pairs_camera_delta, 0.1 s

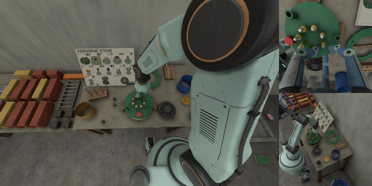R 15 -1 686, -1 44 90, 55 -75 37, 21, tips 0 -19 146, 16 9 146, -16 9 146. Base. Head 0 62. Camera 747, 0 -46 -89

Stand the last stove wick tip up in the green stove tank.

position x=+21 y=-36 z=-1 rotation rx=+0.0 ry=-0.2 rz=-0.4 grip=+1 thumb thumb_x=+0 thumb_y=+0 thumb_z=+0 index index_x=+0 index_y=+0 index_z=+0 middle middle_x=-1 middle_y=+1 middle_z=+0 | base forward=+0 left=+0 turn_left=+0.0 | head pan=-0.1 tilt=-0.2
